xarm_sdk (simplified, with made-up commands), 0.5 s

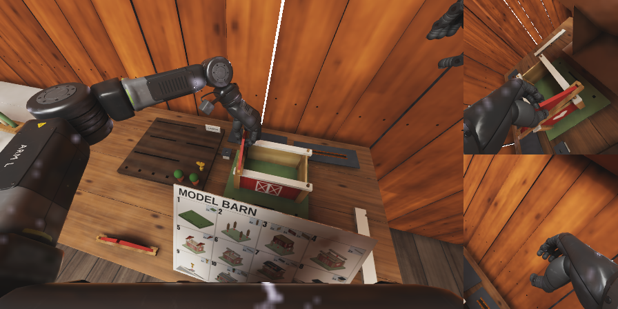R 410 -372 1290, 49 9 -86, 85 15 50, 40, tips 15 20 124, 21 74 125, 4 74 125, -12 75 122, -27 77 109. L 448 -39 995, 0 9 -100, 32 94 8, 2, tips 17 -40 124, 22 -58 124, 4 -56 121, -10 -40 66, -22 -39 60. Base. Head 0 52. Camera 73 -4 1424, 60 0 -80, 0 -100 0
right.set_servo_cartesian([409.8, -372.1, 1290.1, 149.9, -0.2, 100.1])
right.set_gripper_position(351)
right.move_thumb(15.2, 19.5, 124.1)
right.move_index(21.0, 73.9, 124.9)
right.move_middle(4.1, 74.5, 125.1)
right.move_ring(-12.4, 74.8, 121.8)
right.move_little(-27.3, 77.3, 109.1)
left.set_servo_cartesian([448.3, -38.8, 994.9, 175.3, -1.6, 161.6])
left.set_gripper_position(21)
left.move_thumb(17.1, -39.7, 124.4)
left.move_index(21.9, -58.4, 123.7)
left.move_middle(4.1, -56.0, 121.4)
left.move_ring(-9.9, -40.1, 66.0)
left.move_little(-21.5, -39.1, 59.5)
base.move(0.0, 0.0, 0.0)
head.move(0.2, 52.2)

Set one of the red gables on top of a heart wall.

right.set_servo_cartesian([409.5, -371.2, 1290.1, 149.9, -0.1, 100.1])
right.set_gripper_position(352)
right.move_thumb(15.2, 19.6, 124.1)
right.move_index(20.9, 73.3, 125.1)
right.move_middle(4.1, 74.6, 125.2)
right.move_ring(-12.4, 74.5, 121.7)
right.move_little(-27.3, 77.2, 109.1)
left.set_servo_cartesian([448.3, -39.3, 993.1, 175.2, -1.3, 161.5])
left.set_gripper_position(0)
left.move_thumb(18.4, -57.1, 117.1)
left.move_index(20.9, -50.5, 120.8)
left.move_middle(4.2, -49.3, 118.2)
left.move_ring(-10.0, -40.2, 65.4)
left.move_little(-21.0, -39.3, 58.7)
